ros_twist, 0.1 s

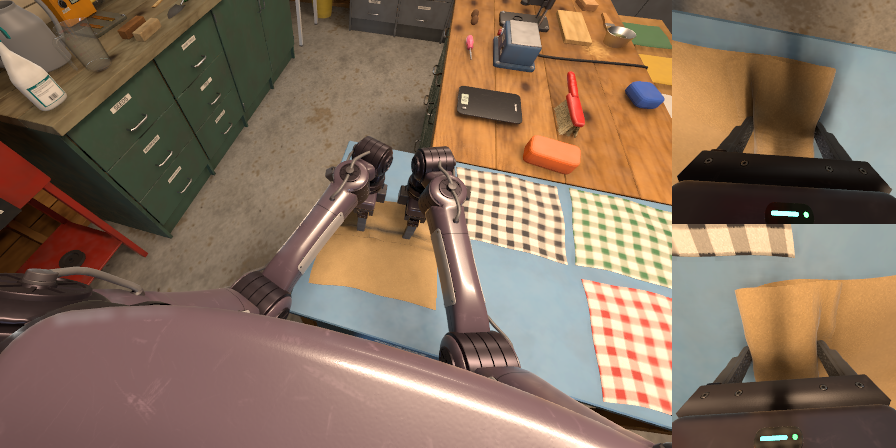R 547 -64 899, 0 0 -100, -100 -5 0, 92. L 535 55 898, 0 0 -100, 100 6 0, 85. Base. Camera 121 18 1518, 50 14 -86, 27 -96 0

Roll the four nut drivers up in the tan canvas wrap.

right_twist: {linear: {x: 0.006, y: 0.007, z: 0.000}, angular: {x: 0.00, y: 0.00, z: 0.00}}
right_gripper: {position: 0.088}
left_twist: {linear: {x: 0.013, y: 0.005, z: -0.002}, angular: {x: 0.00, y: -0.03, z: 0.01}}
left_gripper: {position: 0.081}
cmd_vel: {linear: {x: 0.000, y: 0.000}, angular: {z: 0.00}}
